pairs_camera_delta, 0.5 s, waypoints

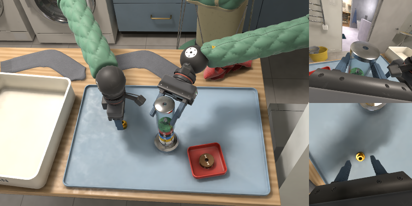R -115 54 1161, 6 57 82, -3 82 -57, 58. L 26 41 1001, -47 85 -25, -86 -38 33, 57. Camera 1023, -6 -58 -82

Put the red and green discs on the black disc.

R: position x=+3 y=+20 z=+27 rotation rx=+0.1 ry=+0.0 rz=+0.0 grip=-8 | L: position x=+3 y=+33 z=+47 grip=-10
